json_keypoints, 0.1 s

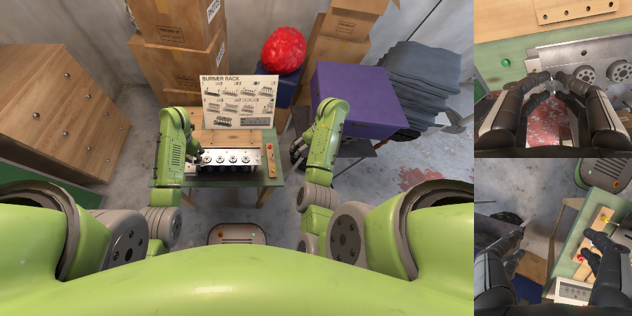R 488 -326 142, 0 0 -100, -35 94 0, 98, tips 18 -57 147, 18 56 147, -18 56 147, -18 -57 147. L 434 194 158, 0 0 -100, -17 -98 0, 7, tips 19 11 146, 18 -12 147, -18 -12 147, -18 11 146. Base. Head 0 62. Camera 97 -1 794, 47 0 -88, 0 -100 0
{"right": {"points": [488.4, -326.1, 262.4, 508.8, -381.3, 142.4, 468.0, -271.0, 142.4], "thumb": [18.4, -57.2, 147.1], "index": [18.4, 56.4, 147.2], "middle": [-18.4, 56.4, 147.1], "ring": [-18.4, -57.3, 146.7]}, "left": {"points": [433.9, 194.4, 278.2, 431.4, 180.9, 158.3, 436.1, 207.3, 158.2], "thumb": [18.7, 11.0, 146.2], "index": [18.4, -11.9, 146.9], "middle": [-18.4, -11.9, 146.8], "ring": [-18.4, 11.3, 146.2]}, "base": [0.0, 0.0, 0.000], "head": [-0.002, 1.083]}

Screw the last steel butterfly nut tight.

{"right": {"points": [488.4, -326.1, 262.4, 508.9, -381.5, 142.5, 467.9, -270.8, 142.4], "thumb": [18.4, -57.2, 147.0], "index": [18.4, 56.7, 147.1], "middle": [-18.4, 56.7, 147.0], "ring": [-18.4, -57.6, 146.7]}, "left": {"points": [434.1, 194.5, 278.6, 431.9, 181.8, 158.6, 436.2, 206.5, 158.5], "index": [18.4, -10.6, 146.7], "middle": [-18.4, -11.8, 146.8], "ring": [-18.4, 8.1, 145.2]}, "base": [-0.1, 0.0, 0.000]}
